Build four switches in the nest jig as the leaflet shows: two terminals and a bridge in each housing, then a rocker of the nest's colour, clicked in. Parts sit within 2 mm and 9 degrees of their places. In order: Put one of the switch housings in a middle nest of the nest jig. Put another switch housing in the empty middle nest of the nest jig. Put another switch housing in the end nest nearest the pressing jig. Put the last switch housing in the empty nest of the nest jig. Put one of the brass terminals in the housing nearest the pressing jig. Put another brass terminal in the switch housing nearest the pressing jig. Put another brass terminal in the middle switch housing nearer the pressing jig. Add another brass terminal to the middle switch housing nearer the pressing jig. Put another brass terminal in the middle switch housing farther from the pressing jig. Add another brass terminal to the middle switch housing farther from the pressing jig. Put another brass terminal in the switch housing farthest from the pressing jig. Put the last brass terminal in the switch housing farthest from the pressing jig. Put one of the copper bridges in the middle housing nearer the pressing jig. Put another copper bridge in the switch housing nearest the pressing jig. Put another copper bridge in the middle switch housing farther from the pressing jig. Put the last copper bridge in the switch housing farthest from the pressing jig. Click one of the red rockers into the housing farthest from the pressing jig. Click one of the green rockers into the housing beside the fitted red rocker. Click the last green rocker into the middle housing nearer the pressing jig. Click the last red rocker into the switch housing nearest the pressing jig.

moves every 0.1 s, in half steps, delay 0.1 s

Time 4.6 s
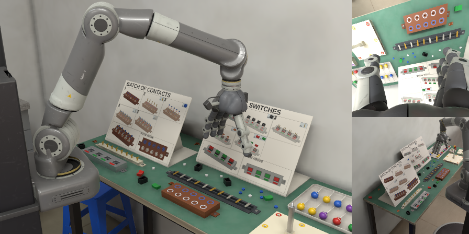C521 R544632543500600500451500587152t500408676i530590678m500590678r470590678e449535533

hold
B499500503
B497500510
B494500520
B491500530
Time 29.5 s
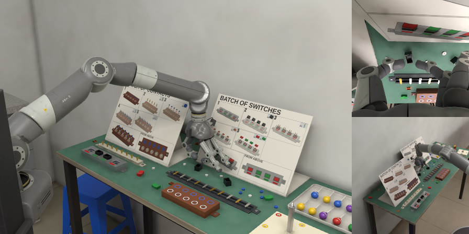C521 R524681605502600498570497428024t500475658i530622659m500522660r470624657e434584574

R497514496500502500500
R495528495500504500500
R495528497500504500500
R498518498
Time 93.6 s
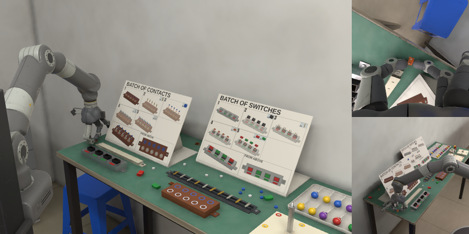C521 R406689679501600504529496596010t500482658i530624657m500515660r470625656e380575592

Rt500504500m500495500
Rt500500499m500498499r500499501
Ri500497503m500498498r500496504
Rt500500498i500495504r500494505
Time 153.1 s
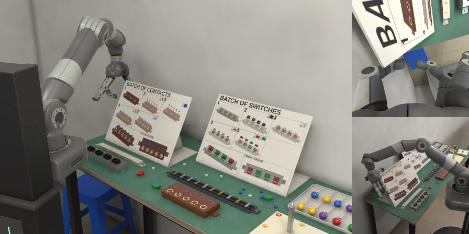C521 R433648715504599486411497455022t500476658i530624657m500522660r470617664e424556629

R566544554507526505500
R562568544511532506500r500505496
R553586530515546501500r500505496
R540592518518558498500r500504496
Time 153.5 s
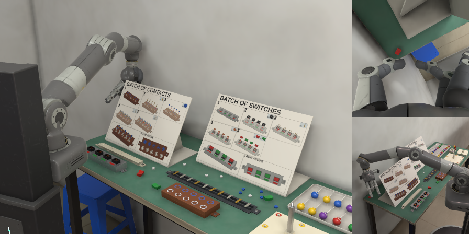C521 R449660728496600491402494480022t500476658i530624657m500522660r470621660e429575638

R532588516520560496500
R532576516516554497500r500503497
R526556515512540498500r500503497
R518536511507526496500
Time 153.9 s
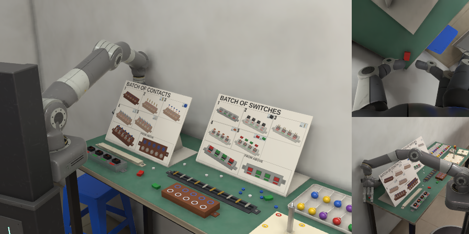C521 R455676731497600502402497518022t500476658i530624657m500522660r470621660e434580638

R509514504505512497500
hold
Rr500503497
hold
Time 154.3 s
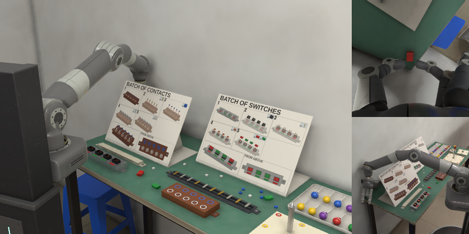C521 R458681733499600506404497529022t500476658i530624657m500522660r470621661e435581638

R500504500
R500518502500502500500r500503497
R500532502
R500532500r500503497
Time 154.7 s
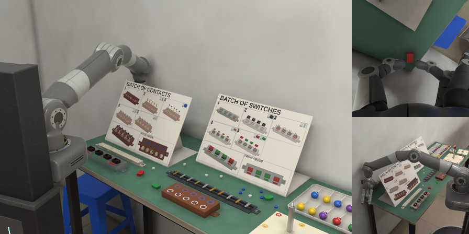C521 R458684733499600506405497530022t500476658i530624657m500522660r470619662e435582638

R500524498r500503497
R500516500r500503497
R500510500r500503497
R500504500
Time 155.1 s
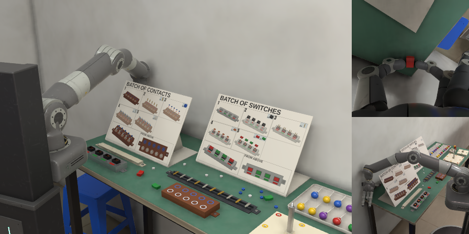C521 R458689733499600506405498530022t500476658i530624657m500522660r470616664e436585639

Rr500505496
Rr500506495
hold
Rt500505499m500495500r500507494
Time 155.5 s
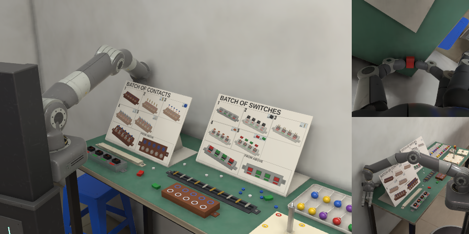C521 R458689733499600506405498530022t500476658i530624657m500522660r470618663e436585639

hold
hold
Rt500503500m500495500
Rt500503500m500495500
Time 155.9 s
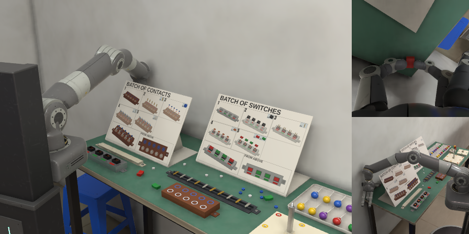C521 R458689733499600506405497530014t500480658i530624657m500517660r470624657e436585639

Rt500499499m500499499
Rt500501498i500497502m500496497r500497503
Ri500493506r500493506
Rt500503499i500493506m500496499r500491508
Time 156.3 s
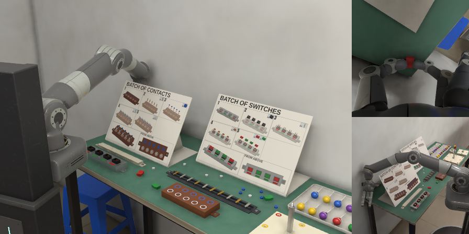C521 R458689733499600506405498530012t500480657i530623658m500516659r470624657e436585639

Ri500492506r500492506
R500498500i500492506r500493505
R500490500i500492506r500496503
R498480500500504500500i500492505m500495498
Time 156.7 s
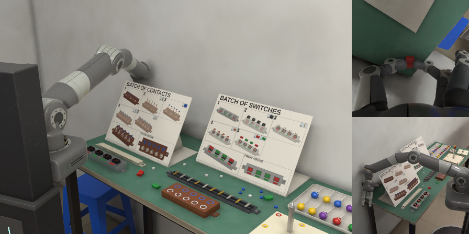C521 R458688733499600506405497530012t500480657i530613666m500515660r470609669e436585639

R493472497502514500500
R489472494502524498500
R486476493501536496500t500503499i500496502r500501499
R480486490501546496500i500495503
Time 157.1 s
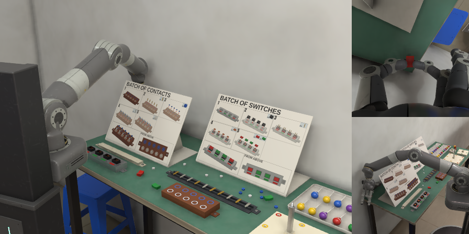C521 R456683732501600507408498540011t500480658i530606671m500515660r470610669e434580638

R474490485503556493500
R468490482503566493500
R465490477502574491500
R464494473502578491500
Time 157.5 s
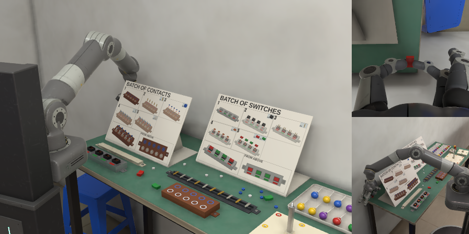C521 R451681729508599507433500575011t500480658i530601673m500515660r470606671e427571637

R464494473502578489500
R465494470500578490500
R466496472498576492500
R467496470498574492500
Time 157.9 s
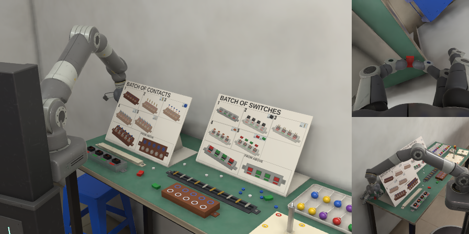C521 R442679722518598499495502600011t500480658i530601674m500515660r470606671e414564638

R463494467498572492500
R455492458499564494500e465486497
R444490444499546496500e468466482
R437488433500526498500
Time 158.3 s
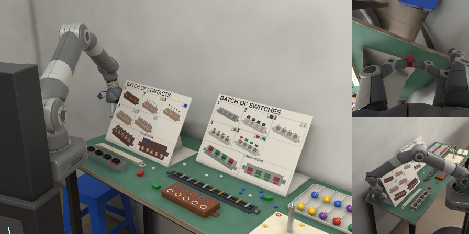C521 R435678715520597489541501591011t500480658i530601674m500515660r470606672e404562638

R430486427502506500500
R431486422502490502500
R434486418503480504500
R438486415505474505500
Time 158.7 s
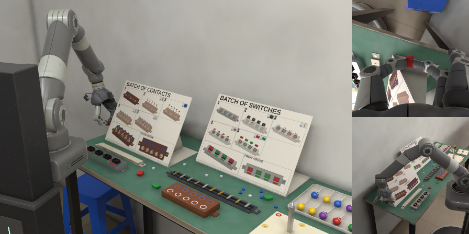C521 R418675697520598491547499588011t500480658i530601674m500515660r470606672e396548628

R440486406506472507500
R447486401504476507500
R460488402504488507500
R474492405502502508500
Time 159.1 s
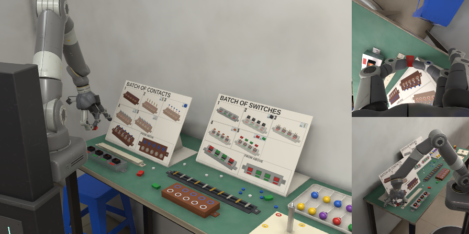C521 R406672678517598498530496595011t500480658i530601674m500515660r470606672e393533611

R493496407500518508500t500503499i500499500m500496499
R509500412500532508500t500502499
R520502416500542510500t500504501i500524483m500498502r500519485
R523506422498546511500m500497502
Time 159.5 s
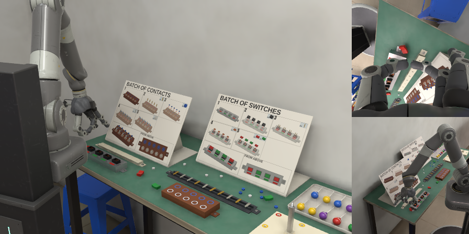C521 R404671655511599499545496589003t500484657i530601673m500510658r470606671e394525597

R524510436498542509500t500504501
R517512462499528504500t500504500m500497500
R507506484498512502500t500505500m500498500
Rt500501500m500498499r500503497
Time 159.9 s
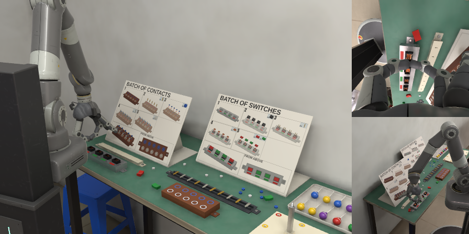C521 R408673643505600497567500574000t500488658i530624657m500508660r470622660e396523591

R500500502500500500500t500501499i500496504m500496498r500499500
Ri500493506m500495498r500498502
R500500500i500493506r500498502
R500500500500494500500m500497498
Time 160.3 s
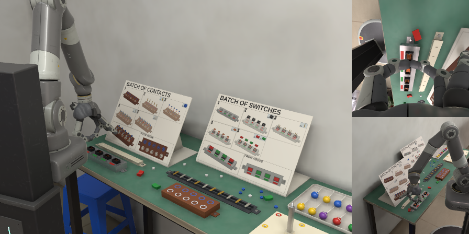C521 R408673644504600496567500574000t500488658i530620661m500507660r470618663e397523591

R498502502500480500500t500496499i500501499m500504499r500503498
R495504507502462500500t500490500i500505496m500512500r500505495
R492506512502438500500t500488501i500507494m500515500
R492508510500422502500t500490500r500505496
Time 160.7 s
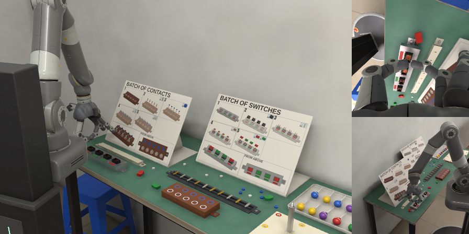C521 R408674645505600498549499587008t500482658i530621660m500514660r470619662e397523591

R494508509502414502500t500494500m500507500
R494506509502412502500i500502498
R494506509502412502500i500503497r500505496
R496506511500412502500
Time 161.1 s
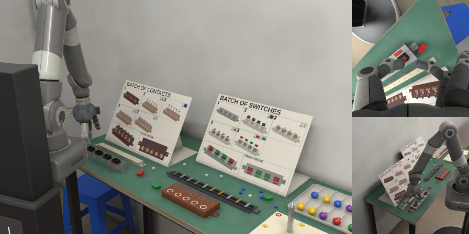C521 R406676647504600502485498599025t500475658i530622659m500523660r470622659e400523592

R496506509500412502500r500502498
R496506509501412504500
R494506509501412504500
R496506509500412502500
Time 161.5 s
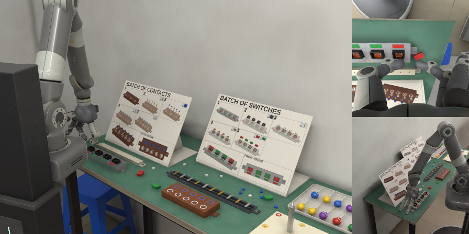C521 R405677649499600504425497566026t500474658i530622659m500523660r470625657e406524593

R496506509498412502500
R494506511498412502500
R494506511498412502500
R494506511498412502500
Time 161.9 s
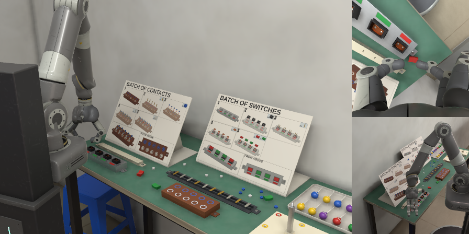C521 R403678651496600502401496512026t500474658i530622659m500523660r470625657e414527596

R494508511498412502500
R494508511498416500500
R492506512498426500500
R492504512500438500500
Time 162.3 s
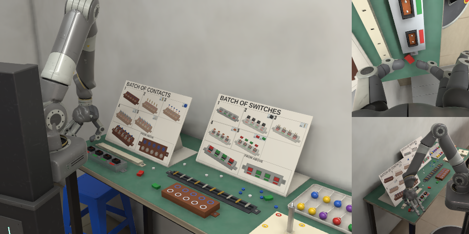C521 R402680654495600497419494441026t500474658i530622659m500523660r470625657e422531599

R495504507500456500500
R497504505500474500500
R498502502500488500500
hold
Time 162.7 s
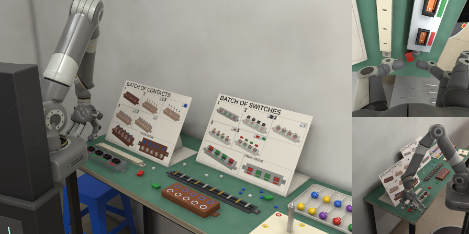C521 R401681655496600495440494420026t500474658i530622659m500523660r470625657e425534602

hold
R500516498
R500532498500502500500
R498532500
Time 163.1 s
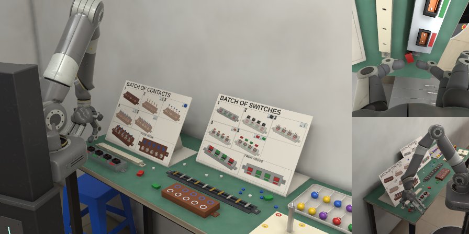C521 R401682655497600495441494420026t500474658i530622659m500523660r470625657e425535603

R500526500
R500518500
R500510500
hold
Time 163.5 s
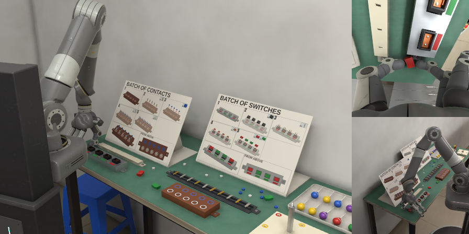C521 R401689655496600495440494420026t500474658i530622659m500523660r470625657e426538608

hold
R500500500t500505500i500503498m500496500
Rm500495500
Rt500505500m500495500
Rt500504500m500495500
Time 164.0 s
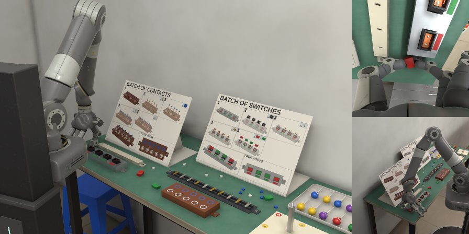C521 R401689655496600495440494420020t500477658i530623658m500521660r470625657e426538608

Rt500498500m500495500
Rm500495500
Rt500500499i500499501m500498499r500499501
Rt500504498i500494505m500498498r500494505
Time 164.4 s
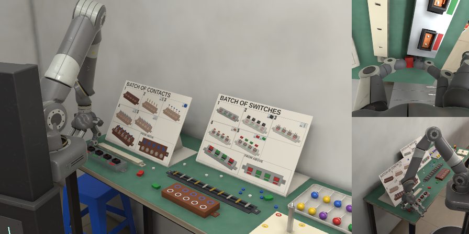C521 R401689656496600495440494420015t500478658i530625657m500516660r470625657e426538608

Ri500493506r500493506
Rt500505499i500492506m500497499r500493506
Ri500492506m500497499r500492506
Ri500492506r500492506
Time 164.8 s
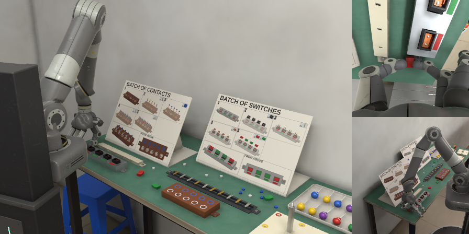C521 R401689655497600495440494420012t500479657i530619661m500515659r470619662e426538608

Ri500492505r500492506
Ri500492505r500492505
R500500498i500492505r500495503
R500492498i500493504
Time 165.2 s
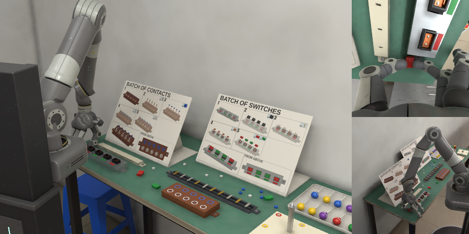C521 R401689656497600495440494420012t500480658i530608669m500515660r470609669e426538608

R500480498i500494503r500497502
R501460496502504500500i500496502m500495498r500496502
R506444491502508498500
R517442472504512497500
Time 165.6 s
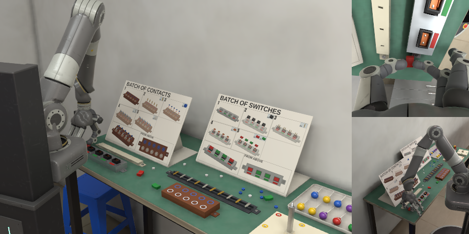C521 R401684655497600496439495421011t500480658i530601673m500515660r470604672e425535604

R527454452505514497500t500503498r500498501
R530476445504512497500
R527498452502508498500
R518512470502506498500
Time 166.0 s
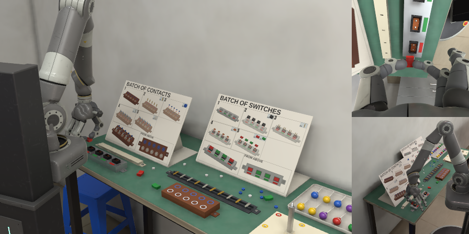C521 R406674646499600500432499427011t500480658i530600674m500515660r470601673e420526589

R511516483
R505510493
hold
hold
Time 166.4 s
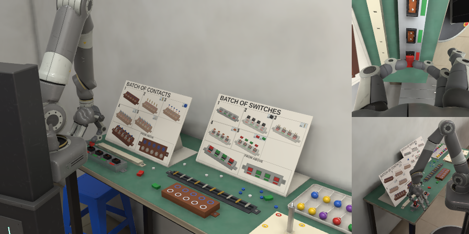C521 R409677642500600500430500428011t500480658i530600674m500515660r470601674e419525587

R498506500500502500500
R498512500500504500500
R498514500
R500512500
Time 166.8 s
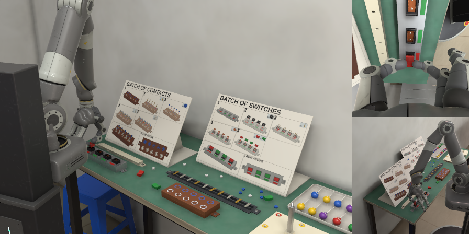C521 R409678642500600500429500429011t500480658i530600674m500515660r470601674e420526589

R500508500
hold
R500502500
hold
